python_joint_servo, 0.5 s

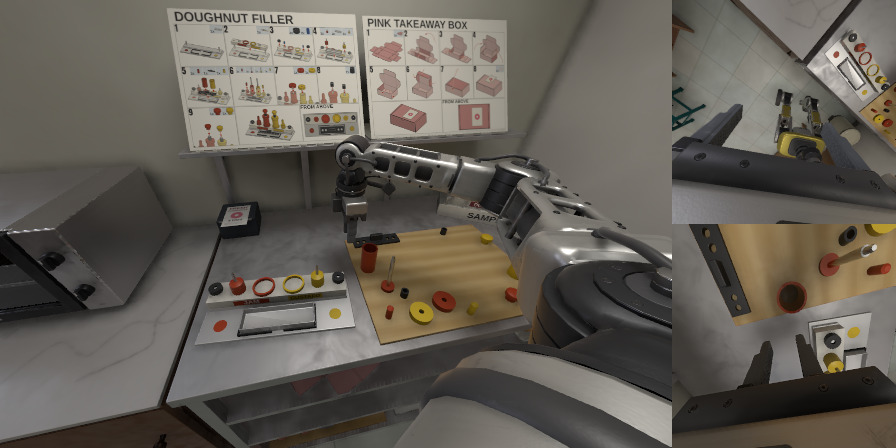R joints 73 65 -71 95 -96 94 -33, 450 -359 124, 0 1 -100, -89 47 1, 33. L joints 160 39 -119 93 -38 107 -131, 330 200 468, 0 0 -100, 0 -100 0, 110. Torso joints 436. Base. Head -38 36. Camera 109 -53 485, 64 -49 -59, -61 -79 0
right.servo_j([1.280, 1.128, -1.247, 1.663, -1.682, 1.642, -0.575])
right.gripper.move(0.033)
left.servo_j([2.794, 0.673, -2.085, 1.628, -0.660, 1.875, -2.293])
left.gripper.move(0.110)
torso.move(0.436)
base.move(0.000, 0.000, 0.000)
head.move(-0.655, 0.629)

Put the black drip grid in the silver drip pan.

right.servo_j([1.262, 1.166, -1.278, 1.318, -1.689, 1.548, -0.969])
right.gripper.move(0.023)
left.servo_j([2.793, 0.675, -2.086, 1.634, -0.661, 1.871, -2.292])
torso.move(0.438)
head.move(-0.654, 0.628)
